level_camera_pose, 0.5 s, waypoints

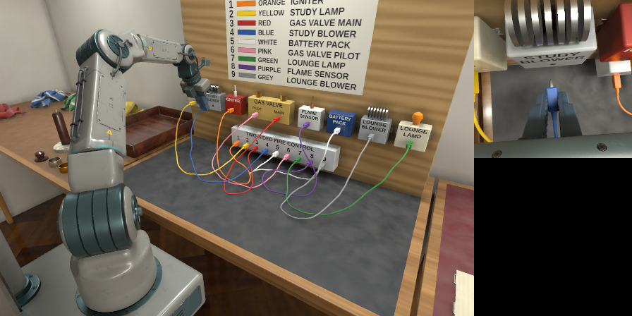R -138 335 1105, 24 92 32, 82 -1 -57, 12. Base. Camera 528, -1 46 89, 100 3 0
R466584526524592532582499443012 B500500500

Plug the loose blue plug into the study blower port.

R469584530524592532582499443000
